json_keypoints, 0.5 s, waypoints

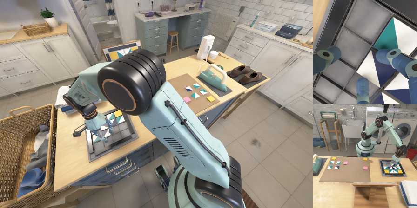R 369 321 37, -26 0 -97, 97 -1 -26, 50, tips 0 -43 147, 25 11 150, -26 11 149. Base. Camera 41 175 601, 53 -29 -79, -48 -88 0
{"arm": {"points": [400.1, 321.0, 153.2, 335.4, 321.5, 46.2, 403.0, 321.1, 28.2], "thumb": [0.0, -43.0, 146.8], "index": [25.3, 10.9, 149.6], "middle": [-26.0, 11.4, 149.4]}, "base": [0.0, 0.0, 0.000]}

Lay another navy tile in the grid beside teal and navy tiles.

{"arm": {"points": [402.4, 294.6, 177.0, 328.3, 295.1, 72.5, 414.8, 294.6, 49.5], "thumb": [0.0, -40.8, 146.6], "index": [37.1, 21.3, 146.1], "middle": [-36.4, 20.0, 146.7]}}
